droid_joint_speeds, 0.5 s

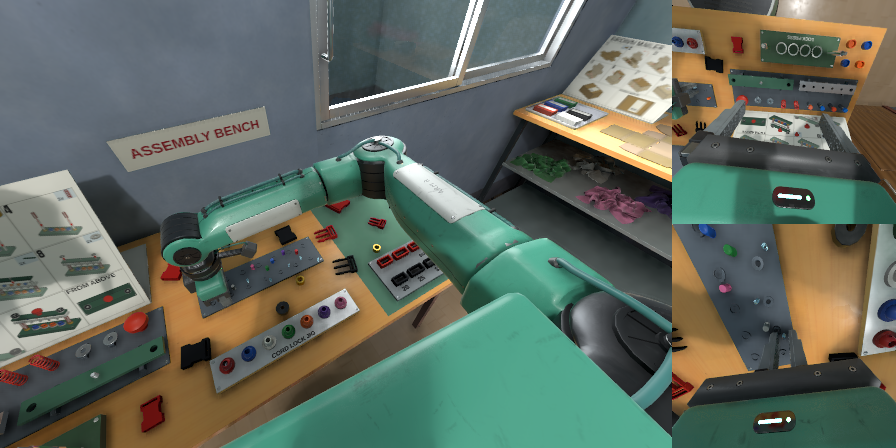R joints 82 8 -97 97 81 -83 -3, 482 84 23, 0 0 -100, -100 -6 0, 15. L joints 101 82 -74 127 -71 111 -132, 386 401 286, -1 0 -100, 0 100 0, 110. Torso joints 560. Base. Camera 127 -31 570, 61 -29 -74, -42 -91 0

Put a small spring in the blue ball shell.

[0.00, 0.00, 0.00, -0.01, 0.00, 0.00, 0.00, 0.95, 0.00, 0.00, 0.00, 0.00, 0.00, 0.00, 0.00, 0.00, 0.000, 0.000, 0.000, 0.000]
